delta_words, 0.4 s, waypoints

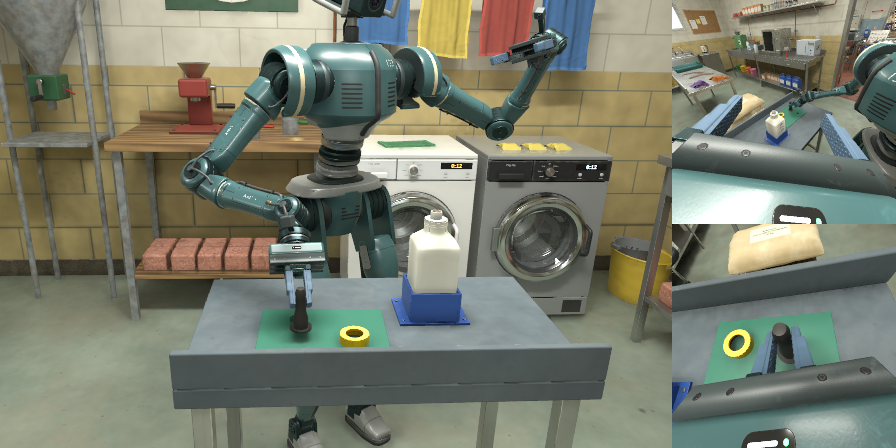R -62 482 960, 13 60 -79, -98 -1 -17, 21. L 450 27 1432, -69 14 -71, -66 29 70, 110. Base. Camera 567, 0 32 95, 100 -1 0

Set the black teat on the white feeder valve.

R right 79 up 118 away 34 ccw 10 close 1 L right 0
